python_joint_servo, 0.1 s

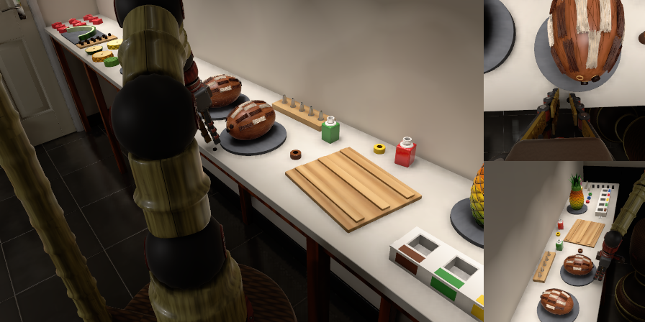R joints -26 5 49 70 -15 50 71, 616 218 892, 18 -14 -97, -59 -81 1, 22. Torso joints 119. Base. Camera -354 -273 1510, 77 32 -55, 32 -94 -11
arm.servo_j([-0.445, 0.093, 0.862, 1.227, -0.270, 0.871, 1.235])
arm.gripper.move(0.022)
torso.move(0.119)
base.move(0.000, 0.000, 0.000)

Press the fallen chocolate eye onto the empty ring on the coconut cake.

arm.servo_j([-0.412, 0.106, 0.840, 1.230, -0.167, 0.887, 1.022])
arm.gripper.move(0.019)
